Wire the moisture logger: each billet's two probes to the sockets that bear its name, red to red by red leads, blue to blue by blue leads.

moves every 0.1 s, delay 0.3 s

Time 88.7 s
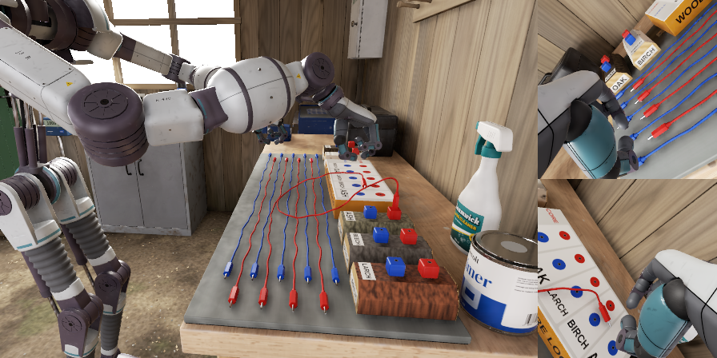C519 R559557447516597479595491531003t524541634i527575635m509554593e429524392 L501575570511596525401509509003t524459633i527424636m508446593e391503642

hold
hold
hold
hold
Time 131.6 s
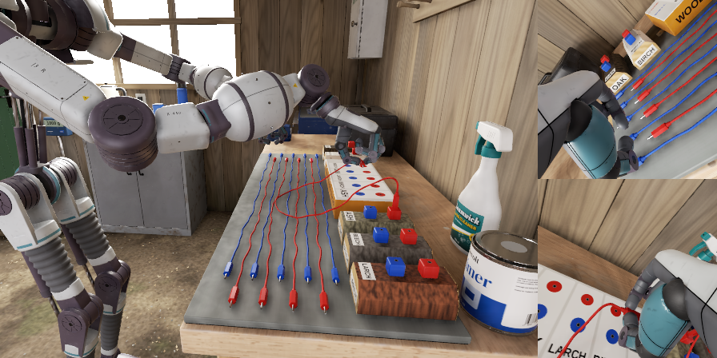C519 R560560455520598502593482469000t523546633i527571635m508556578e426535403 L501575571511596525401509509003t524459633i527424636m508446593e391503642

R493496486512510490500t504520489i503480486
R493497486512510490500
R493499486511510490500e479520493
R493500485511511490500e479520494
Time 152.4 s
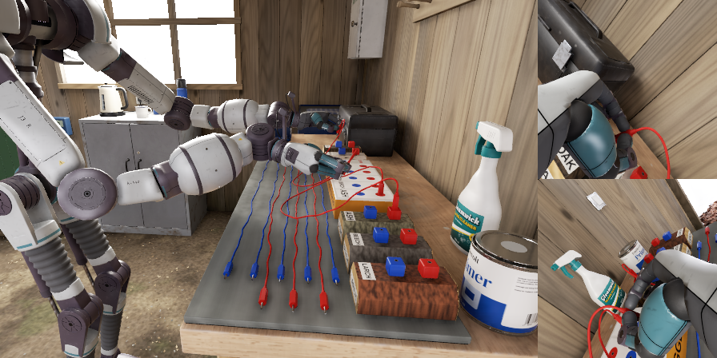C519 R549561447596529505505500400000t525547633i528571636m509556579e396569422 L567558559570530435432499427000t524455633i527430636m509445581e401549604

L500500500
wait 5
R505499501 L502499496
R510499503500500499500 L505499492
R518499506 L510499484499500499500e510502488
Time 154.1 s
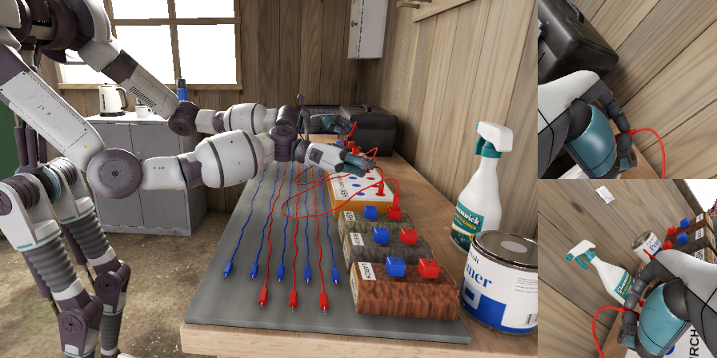C519 R568561453597523505505500400000t525547633i530571635m509556579e413557432 L577558543571524433431500427000t524455633i528430636m509444579e411554586

R505508501e507492499 L502508496t502487494i503515491
R500507500i505478486e502498501 L500507500i503514491
R499509500t503519489i504481488m500500499e498502504 L499509500t501491496i502511493
R500508500t503518490i504482489e497503506 L500507500499500500500
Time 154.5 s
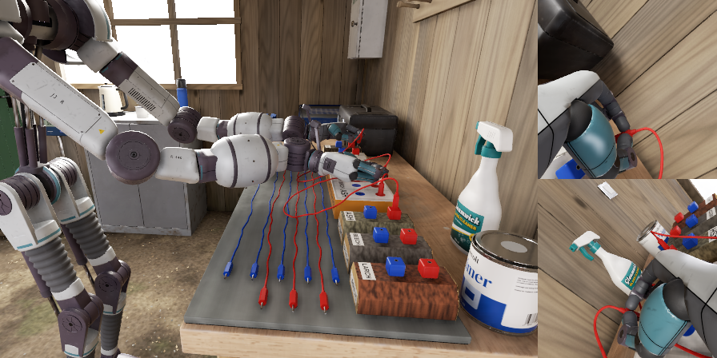C519 R576566455598517505505499400000t524547633i527571636m509556579e419551435 L582563537572518433431500427000t524455633i527431636m509444578e413557575

R501506500t503520488i504480487e498503507 L501506500t502490496i501512492
R501505500501500500500t503522487i505478486 Lt502487494i503515490
Rm500500501 Lt502485493i503517489
Lt502483491i503519487
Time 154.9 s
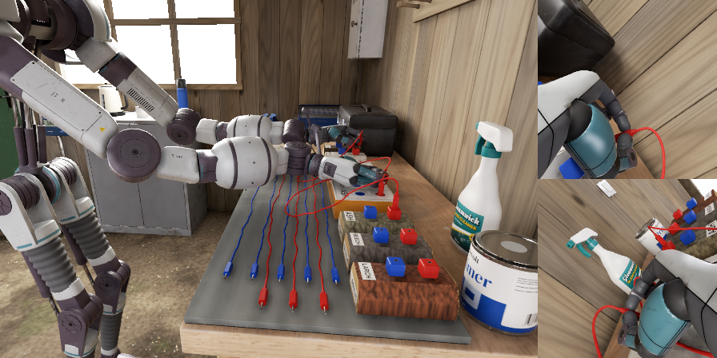C519 R576569455598518505505499400000t525547633i527571636m509556578e418551437 L582565537572516432431501427000t524455633i527430636m509444578e413558573

Lt502481490i505521485
Lt502479489i504523484
hold
hold
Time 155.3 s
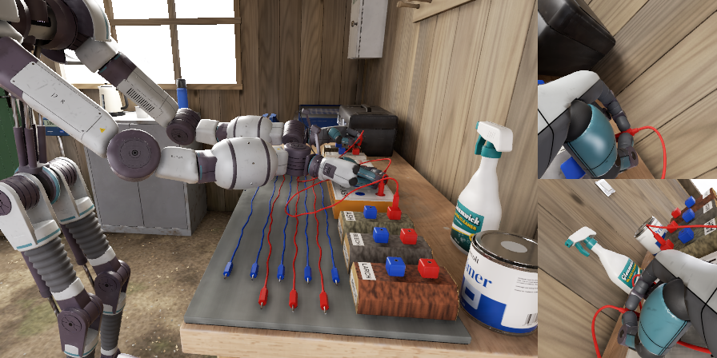C519 R575569455598518505505500400000t525547633i527571636m509556578e418552437 L581566537572517432431500427000t525454633i528430636m509444578e413558573

Lt502480489i505523483
hold
hold
R502500498 L502502501
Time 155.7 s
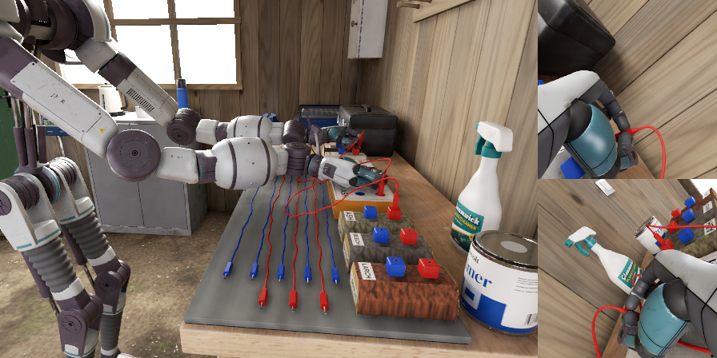C519 R575569455598518505505500400000t525547633i527571636m509556579e418552437 L582566537572517432431500427000t525454633i527430637m509444578e413558573

R503499497 L503501501
R504499497 L504501500
R505499497 L505501500
R505501497e501497504 L504502500
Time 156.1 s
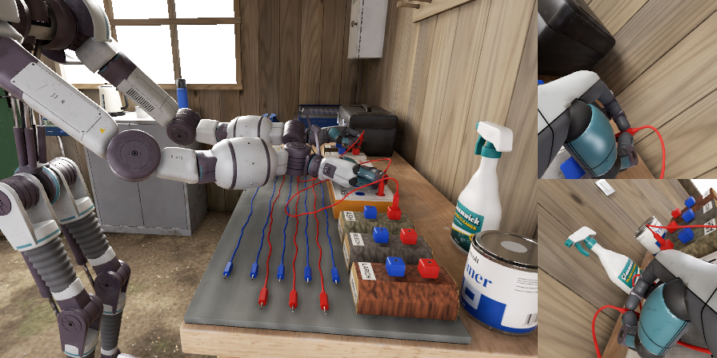C519 R575569455598518505505500400000t525547633i527571636m509556579e418552437 L582566537572517432431500427000t525454633i527430636m509444578e413558574

R503504498e499499505 L502504500t501481490i505522484
R501504499e499501501 L499504500t500485493i504518487m500500499
R500504500e499502496 L498504500t500489495i503515490m500499498
R498504501e499502494 L497504501t500490495m500500499
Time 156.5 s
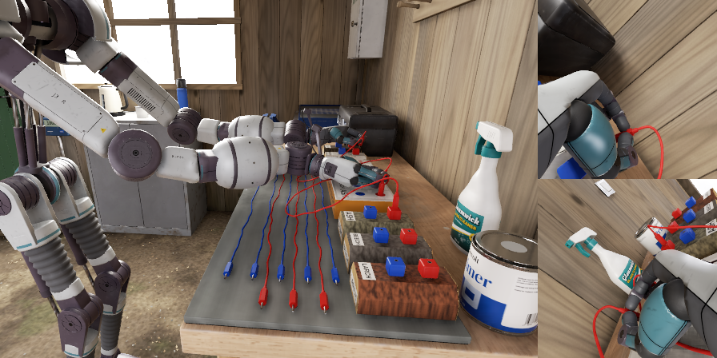C519 R576569455598517504504500400000t525547633i527570636m509556579e418552439 L583566537572517432431500427000t525454633i527430636m509444578e414557573

R497504502e498503494 L496504501t500487494i503517489
R496504502e498504494 L496502501t501484492i501517488m500501501
R496502502e498503494 L496503501t502482490i501519487
R495503502e498503494 L495504502t504480489i505521484m500500501
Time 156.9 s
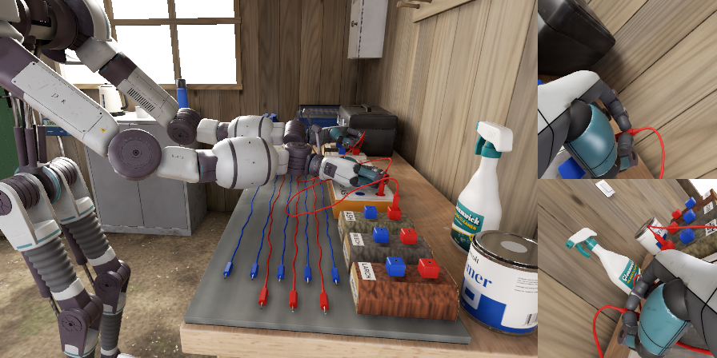C519 R575569455598518505505500400000t525547633i527571636m509556579e418552437 L582566537572517432431500427000t524455634i530431636m509444577e413558573

R495503502t503523486i505477485e498503494 L495504502t503479489i505522483
hold
L499501501
R498503500
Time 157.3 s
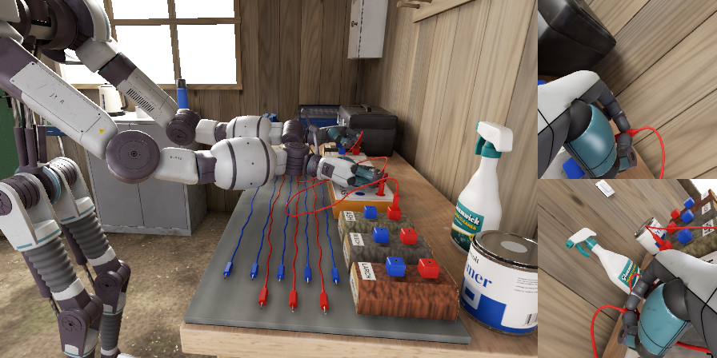C519 R574569456598517505505500400000t525547633i527571637m509556579e417552435 L580566537572517433431500427000t524454633i527431636m509444578e411559574

hold
hold
hold
hold
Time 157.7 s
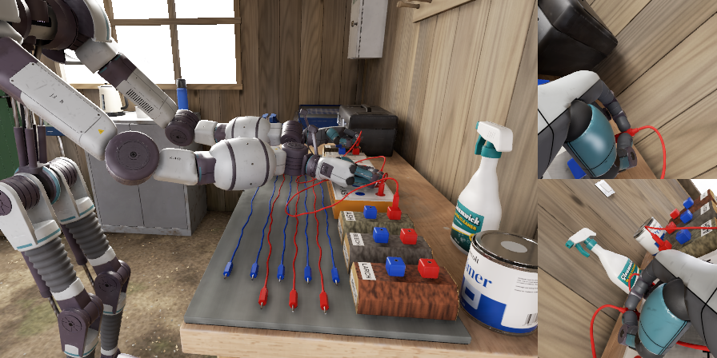C519 R574569456598517505505500400000t524548633i527571637m509556579e417553435 L580566537572517432431500427000t524454633i528430637m509444578e411559574

hold
R496503499500500503500 L499502503501500501500
R494502499500500506500 L498502504
R494503498500500508500 L497502505501500501500
